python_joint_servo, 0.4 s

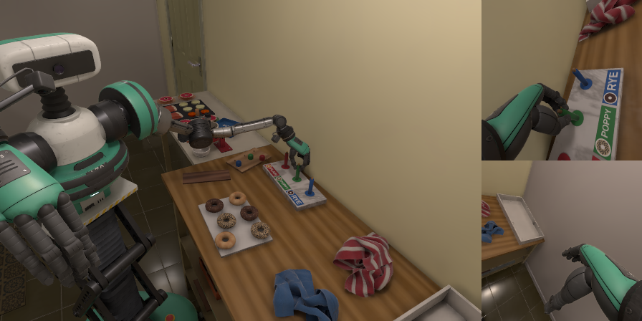R joints -5 132 36 100 117 -71 33, 447 -261 538, 0 0 -100, 100 0 0, 96, tips 15 -12 123, 21 106 124, 4 106 125, -13 107 122, -28 104 102. L joints 17 49 28 57 51 -66 -37, 427 690 92, 0 2 -100, -99 -16 0, 5, tips 20 -37 123, 25 -59 125, 6 -54 124, -10 -43 56, -22 -42 51. Torso joints 372. Base. Camera 785 -367 841, -44 71 -55, 85 53 0
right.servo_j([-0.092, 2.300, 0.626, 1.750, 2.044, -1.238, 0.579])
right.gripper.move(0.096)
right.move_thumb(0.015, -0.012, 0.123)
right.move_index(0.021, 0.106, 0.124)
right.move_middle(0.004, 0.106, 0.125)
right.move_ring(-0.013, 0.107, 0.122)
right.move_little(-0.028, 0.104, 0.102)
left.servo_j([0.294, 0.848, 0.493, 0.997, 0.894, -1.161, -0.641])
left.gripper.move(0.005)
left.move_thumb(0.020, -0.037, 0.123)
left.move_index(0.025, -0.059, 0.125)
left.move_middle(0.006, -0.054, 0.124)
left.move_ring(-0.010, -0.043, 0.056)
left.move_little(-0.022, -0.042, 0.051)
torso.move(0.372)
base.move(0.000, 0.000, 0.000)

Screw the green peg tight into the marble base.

right.servo_j([-0.089, 2.294, 0.624, 1.752, 2.042, -1.240, 0.577])
left.servo_j([0.285, 0.845, 0.495, 1.019, 0.891, -1.166, -0.625])
left.gripper.move(0.000)
left.move_thumb(0.012, -0.053, 0.117)
left.move_index(0.022, -0.048, 0.122)
left.move_middle(0.006, -0.051, 0.123)
